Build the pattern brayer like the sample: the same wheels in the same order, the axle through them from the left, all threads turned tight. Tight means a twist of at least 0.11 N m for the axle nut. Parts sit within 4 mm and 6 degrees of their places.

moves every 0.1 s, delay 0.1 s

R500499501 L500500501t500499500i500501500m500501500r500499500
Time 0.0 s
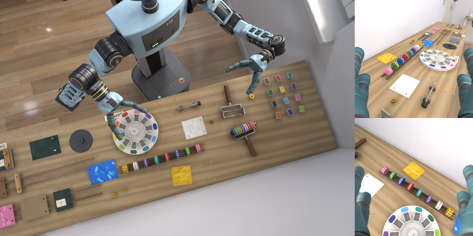C583 R457687269560550438435486426112t519434631i519566631m481566631r481434631e381723300 L568714318427507432432492573111t519566631i519434631m481434631r481566631e570752408

L500502501501499499500t500488500i500512500m500512500r500488500
L500505501504498498500
L500510502508496497500t500489500i500511500m500511500r500489500
L501516502512493496500t500489500i500511500m500511500r500489500
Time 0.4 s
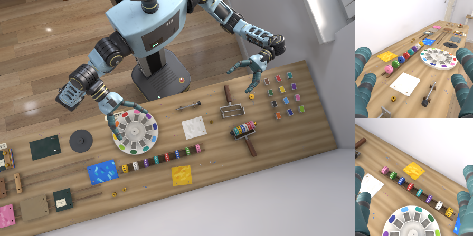C583 R457687268560550438435486426112t519434631i519566631m481566631r481434631e381723300 L568715318428509431431491572095t519555631i519444631m481444631r481556631e570751408

R499500502 L501521501515491494500t500489500i500511500m500511500r500489500
L502525501518489493500t500489500i500511500m500511500r500489500
L502528501520488492500t500489500i500511500m500511500r500489500
L502530501522487492500t500489500i500511500m500511500r500489500
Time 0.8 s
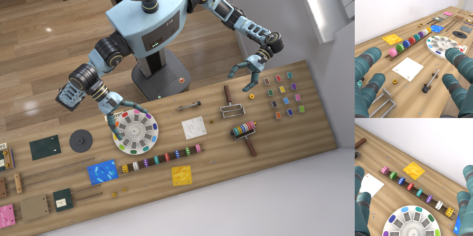C583 R457687269560550438435486426112t519434631i519566631m481566631r481434631e381723300 L568723318437528427422484561068t519541631i519457631m481457631r481543631e573750415

L502530501522487491500t500490500i500511500m500511500r500489500
L502530500522487491500t500495500i500504500m500504500r500496500
L502530500522487491500t500497500i500505500m500505500r500495500
L502530500522487492500t500496499i500505499m500505499r500495499
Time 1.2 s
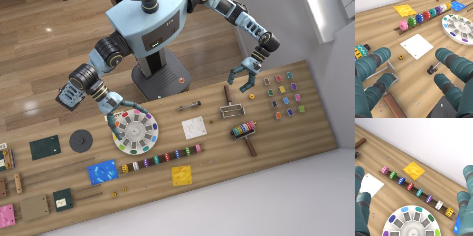C583 R457688269560550438435486426112t519434631i519566631m481566631r481434631e381723300 L569732318450548428414479546051t519532631i519465632m481465632r481535632e575747418

L502530500522488492500t500489498i500516497m500516497r500484497
L502530500522488492500t500495499i500507499m500507499r500493499e507491492
L501530500522488491500t500503500i500499500m500499500r500501500e505493488
L502530500522487491500t500506501i500494501m500494501r500506501
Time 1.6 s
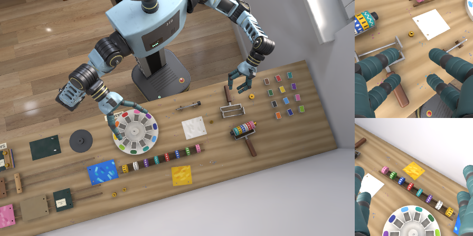C583 R457688269560550438435486426112t519434631i519566631m481566631r481434631e381723300 L570743318464568437407477529033t519525630i519475630m481475630r481525630e578744418

L501530499521487491500
L502530499522487491500
L502531499522487491500
R500499501 L502531499522487491500
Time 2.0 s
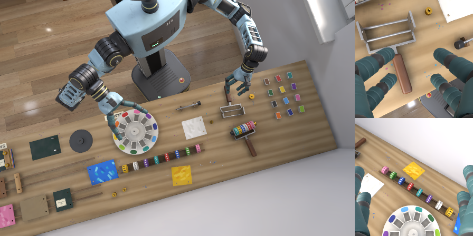C583 R457688269560550438435486426112t519434631i519566631m481566631r481434631e381723300 L571753317479585451402481511044t519531631i519470631m481470631r481530631e579742413

L502531499522487491500
L501531499521487491500
L501529499520488492500
L501526499518489492500
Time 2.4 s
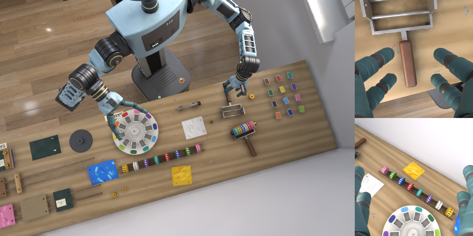C583 R457687269560550438435486426112t519434631i519566631m481566631r481434631e381723300 L572764317493596471401490493045t519531631i519469631m481470631r481530631e579740405

L501521499515491494500e497494477
L501516500512494495500e500492483
L501510501508496497500
hold
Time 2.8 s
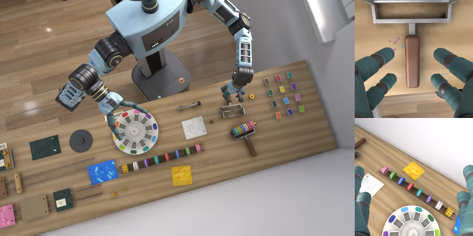C583 R457687268560550438435486426112t519434631i519566631m481566631r481434631e381723300 L573771317501599488402499482045t519531631i519469631m481469631r481530631e578738397

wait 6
L500500502
hold
hold
hold
L499507501
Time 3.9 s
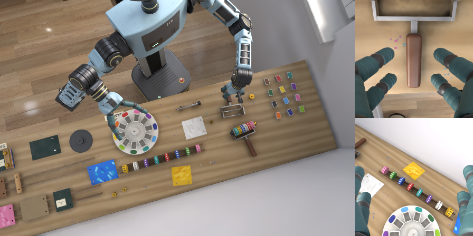C583 R457687269560550438435486426112t519434631i519566631m481566631r481434631e381723300 L573771317502599490402500482045t519531631i519469631m481469631r481530631e578738396

L499515501
L499523501
L500526500
L500525500
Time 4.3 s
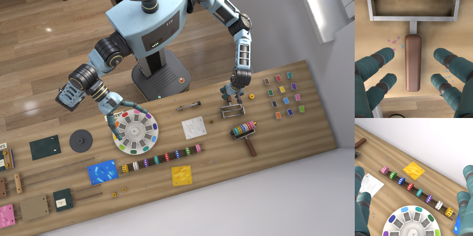C583 R457687269560550438435486426112t519434631i519566631m481566631r481434631e381723300 L573776317502599490402500482045t519531631i519469631m481469631r481530631e577739397

L500523500
L500515501
L500508501
hold
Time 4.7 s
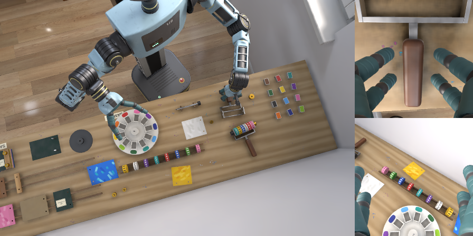C583 R457687269560550438435486426112t519434631i519566631m481566631r481434631e381723300 L573783317502599490402500482045t519531631i519469631m481469631r481530631e577741398

hold
hold
hold
Lt500495500i500505500m500505500r500495500
hold
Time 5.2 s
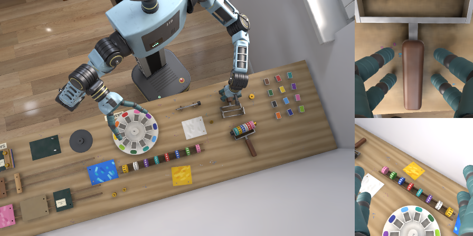C583 R457687269560550438435486426112t519434631i519566631m481566631r481434631e381723300 L573783317502599490402500482044t519531631i519470631m481470631r481530631e577741398

Lt500495500
Lt500495500i500505500m500505500r500495500
Lt500495500i500505500m500505500r500495500
Lt500495500i500505500m500505500r500495500
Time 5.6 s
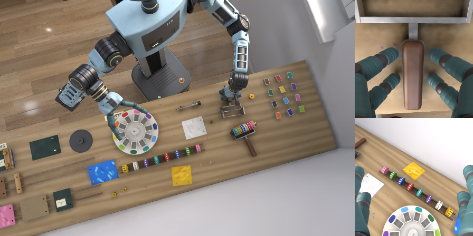C583 R457687269560550438435486426112t519434631i519566631m481566631r481434631e381723300 L573783317502599490402500482031t519523631i519476631m481476631r481524631e577741398

Lt500495500i500505500m500505500r500495500
Lt500495500i500505500m500505500r500495500
Lt500495500i500505500m500505500r500495500
Lt500500499i500499500m500499500r500498500
Lt500492497i500512496m500512496r500489496
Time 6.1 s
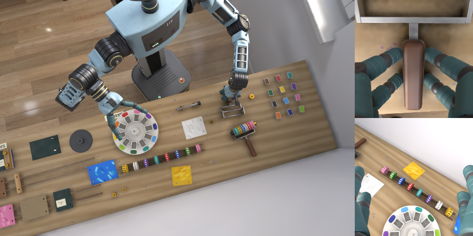C583 R457687269560550438435486426112t519434631i519566631m481566631r481434631e381723300 L573783317502599490402500482023t519519631i519479631m481479631r481519631e577741398

Lt500484493i500524489m500524489r500477490
Lt500479490i500533483m500533483r500470484
Li500531484m500531484
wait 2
Lt500481492
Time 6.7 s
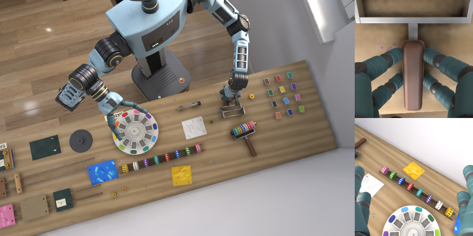C583 R457687269560550438435486426112t519434631i519566631m481566631r481434631e381723300 L573784317502599490402500482019t519517630i519481631m481481631r481517630e577741398

hold
L497495504500501500500
L493491507
L484490515500502500500
L476494522500503500500
L473498524500504500500
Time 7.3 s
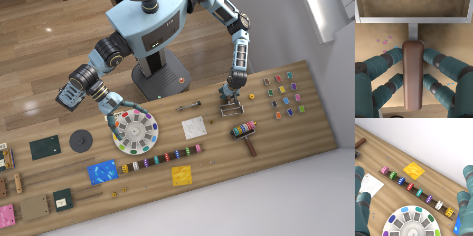C583 R457687268560550438435486426112t519434631i519566631m481566631r481434631e381723300 L569781320502599490401500483019t519517630i519481631m481481631r481517630e577741400

L476501522500504500500
L483505516
L491507509
L496506504
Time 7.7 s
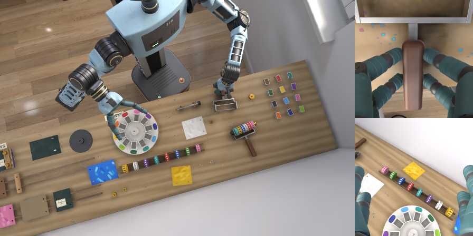C583 R457687269560550438435486426112t519434631i519566631m481566631r481434631e381723300 L563782325502599489401500487019t519517630i519481631m481481631r481517630e577742404

hold
hold
hold
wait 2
Re505504496
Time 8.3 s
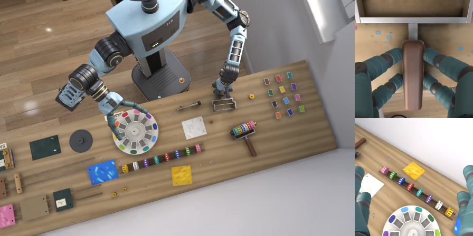C583 R457687269560550438435486426112t519434631i519566631m481566631r481434631e381723300 L562783326501599490401500487019t519517630i519481631m481481631r481517630e577743405

Re509506493
R501501501502501499500t500511500i500490500m500490500r500510500 L500500501t500489496i500518493m500518493r500483493
R505505500506503496500t500512500i500488500m500488500r500512500 Lt500499500i500502500m500502500r500498500
R510511498512505493500t500511500i500489500m500489500r500511500 Lt500502500i500498500m500498500r500502500
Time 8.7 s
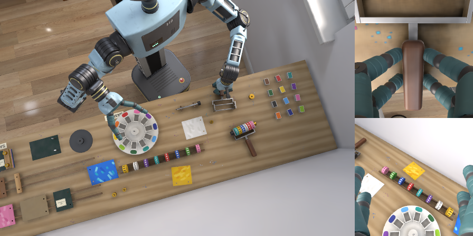C583 R457688269560550438435486426112t519436631i519564631m481564631r481436631e383724298 L562783326501599490401500487019t519517630i519481631m481481631r481517630e577743405

R516517497519508488500t500510499i500490499m500490499r500510499 Lt500504500i500496500m500496500r500504500
R522524495526511484500t500511500i500489500m500489500r500511500 Lt500509500i500491500m500491500r500510500
R527529493532514481500t500511500i500489500m500489500r500511500 Lt500517500i500484500m500484500r500516500
R531533491536517480500t500512500i500489500m500489500r500511500 L500496501t500513500i500488500m500488500r500513500
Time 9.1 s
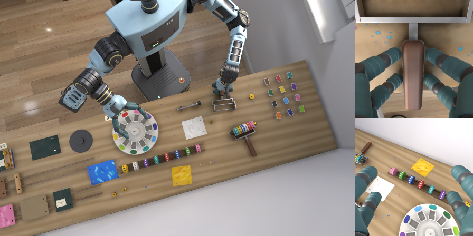C583 R461692267561554442429506430082t519452631i519550631m481550631r481450631e383725298 L562783326502599490401500487029t519522630i519477631m481477631r481522631e577743405

R533536491538518480500t500510500i500489500m500489500r500511500 L500488501t500508500e500500498
R535538491539520480500t500505500i500496500m500496500r500504500e502496497 L501477503
R536539491540521482500t500503500i500496500m500496500r500504500 L503465505e508487497
R537540490540521485500t500503500i500496500m500496500r500504500 L508454509500499500500e517474501
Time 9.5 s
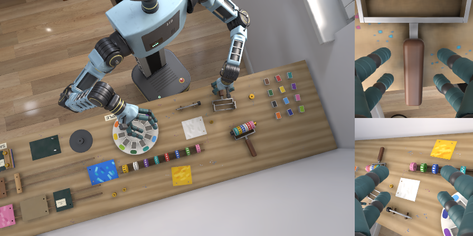C583 R472704264564562454423546455058t519464631i519538631m481538631r481462631e383724298 L562781326502599490401500487053t519535631i519465631m481465631r481534631e577743404

R538540490539522488500t500510498i500486498m500486498r500514498e498463490 L515448515499495501500e525461509
R537542489538524491500t500503499i500496499m500496499r500504499e508472484 L521447521499488504500e526457518
R537544488538527493500t500497500i500501500m500501500r500499500e530499476 L523451524497475508500
R539545487536529496500 L522458523496463511500
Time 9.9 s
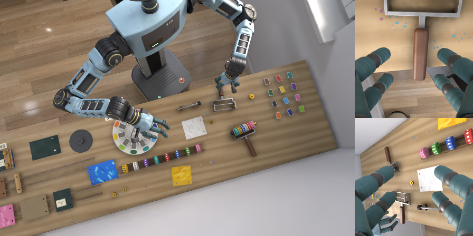C583 R484717261564570468426567499043t519471630i519530631m481530631r481470631e384715295 L566766329501599489402499483053t519535631i519465631m481465631r481535631e584733407

R544547488534530500500 L519467520496455513500
R547547489531531504500 L517474517496451514500
R549548490527533506500 L516479516495450515500
R548548491522534508500 L515480516495450515500
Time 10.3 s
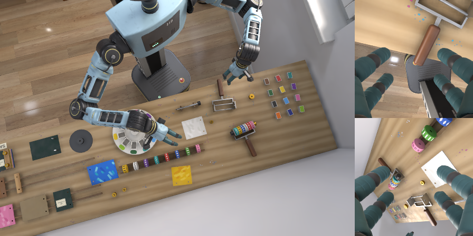C583 R496732256557579477435560548054t519465631i519535631m481535631r481465631e400724286 L572754335495598483419486443054t519535631i519465631m481465631r481535631e587727415

R547547491516535509500 L514481516494450514500
R546546491511535510500 L513481515495450514500
R546547490507533511500 L512481515495450514500
R546547490505528510500 L512481514495450515500
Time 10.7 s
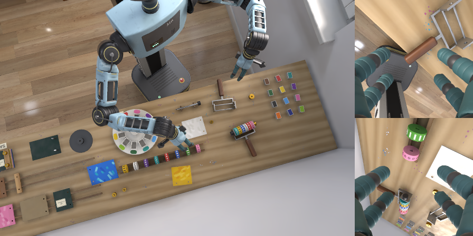C583 R511748253541589478455540580054t519465631i519535631m481535631r481465631e421731282 L577748340492596473464472411054t519535631i519465631m481465631r481535631e587724425

R542545490503519507500 L512482514495450514500
R536539492501511504500 L512482514495452514500
R527530494 L510483513495456512500
R518520496499502500500 L508485511496463511500
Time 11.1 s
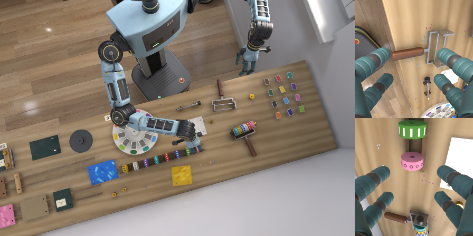C583 R524762249526593475473532591054t519465631i519535631m481535631r481465631e439733283 L581742344495593463519465408054t519535631i519465631m481465631r481535631e587720435

R510511497 L506489508497471508500
L504492505498480506500
hold
hold
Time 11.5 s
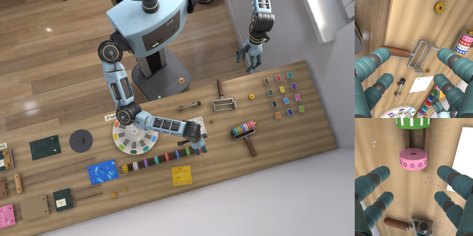C583 R529768248525593474474533591054t519465631i519535631m481535631r481465631e444734285 L584738347499591459554465423054t519535631i519465631m481465631r481535631e586716441

hold
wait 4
R498498501 L498499501
hold
hold
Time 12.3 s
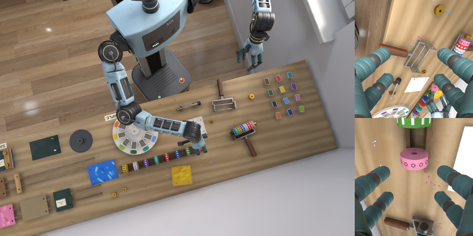C583 R529768248525593473474533591054t519465631i519535631m481535631r481465631e444734285 L584738347500591458557466425054t519535631i519465631m481465631r481535631e586716441

L498499500
hold
hold
hold
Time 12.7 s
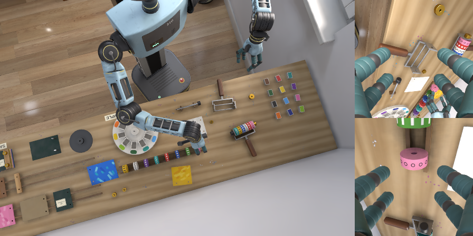C583 R529767248525593473474533591054t519465631i519535631m481535631r481465631e444734285 L584738347500591458557466425054t519535631i519465631m481465631r481535631e586716441

R500505499
R501511497
R502517495
R503519494
